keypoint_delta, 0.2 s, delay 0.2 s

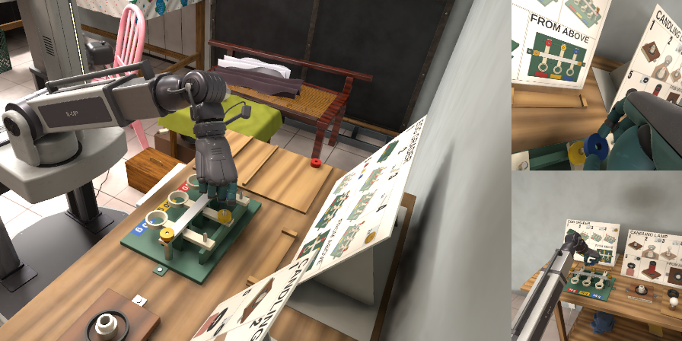R -18 553 607, 1 100 1, 32 0 -95, 6, tips 18 28 105, 18 66 105, 7 32 70, -8 29 64, -17 31 57. Base. Camera 658, 6 61 79, 100 -9 0

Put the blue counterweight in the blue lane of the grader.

R469507432510500492486500502t500506497i501494497m500500500r500500498l501500501 B500500500
